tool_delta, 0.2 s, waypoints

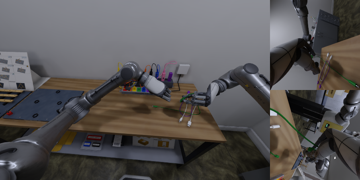R 260 376 344, -90 33 28, -29 1 -96, 3, tips 16 38 134, 17 64 136, 7 49 68, -11 46 60. L 157 390 363, 60 77 20, -57 24 79, 15, tips 16 -29 122, 18 -73 124, 7 -47 80, -11 -44 71. Base. Head 4 42. Camera 556, 0 67 74, 100 0 0

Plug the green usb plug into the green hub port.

R501497491505500502497t504534483i508462480m500499500r500500500 L502507498491508484501t500501500i500500500m500500499r500500500 E500500
